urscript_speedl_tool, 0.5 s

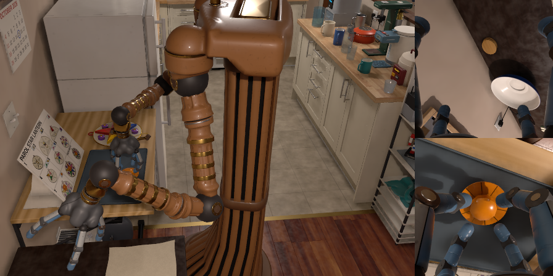R -371 1129 1478, 0 100 0, -39 0 -92, 58, tips 0 -39 179, 38 0 179, 0 39 178, -38 0 178. L -446 946 882, -53 85 -4, 76 50 41, 195, tips 0 110 179, 110 0 179, 0 -110 179, -110 0 179. Base. Camera 1192, 0 55 84, 100 0 0

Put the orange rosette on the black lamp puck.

speedl(in_tool([0.001, 0.000, 0.031, 0.00, 0.00, 0.00]), a=5) # right
rq_move(179) # right
set_thumb([0.000, 0.000, 0.000]) # right
set_index([0.000, 0.000, 0.000]) # right
set_middle([0.000, 0.000, 0.000]) # right
set_ring([0.000, 0.000, 0.000]) # right
speedl(in_tool([0.000, 0.000, 0.000, 0.00, 0.00, 0.00]), a=5) # left
rq_move(0) # left
set_thumb([0.000, 0.000, 0.000]) # left
set_index([0.000, 0.000, 0.000]) # left
set_middle([0.000, 0.000, 0.000]) # left
set_ring([0.000, 0.000, 0.000]) # left
set_base([0.000, 0.000, 0.000])
